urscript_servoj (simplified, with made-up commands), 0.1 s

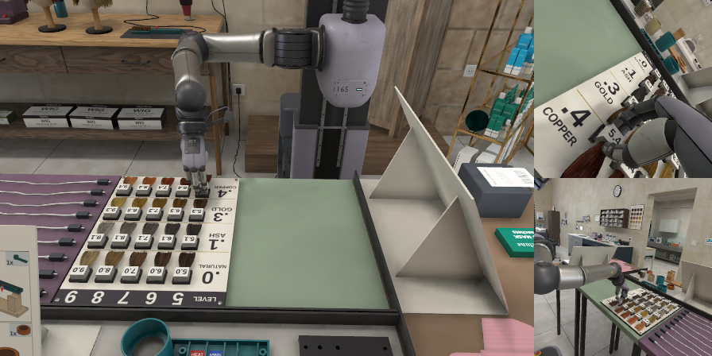R joints 101 107 74 119 -101 -55 10, 388 -378 903, -9 0 -100, 99 9 -9, 19, tips 13 23 105, 20 55 105, 5 53 106, -8 35 50. Torso joints 754. Base. Camera 1108 -225 1433, -82 0 -58, -1 100 1
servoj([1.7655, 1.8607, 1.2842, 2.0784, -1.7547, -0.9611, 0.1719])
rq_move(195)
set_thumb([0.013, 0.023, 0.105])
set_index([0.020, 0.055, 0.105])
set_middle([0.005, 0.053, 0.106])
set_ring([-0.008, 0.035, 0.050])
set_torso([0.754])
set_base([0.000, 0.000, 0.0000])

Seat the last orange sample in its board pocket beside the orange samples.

servoj([1.7549, 1.8626, 1.2596, 2.0764, -1.7681, -0.9250, 0.1728])
rq_move(241)
set_thumb([0.013, 0.028, 0.104])
set_index([0.020, 0.053, 0.105])
set_middle([0.005, 0.050, 0.105])
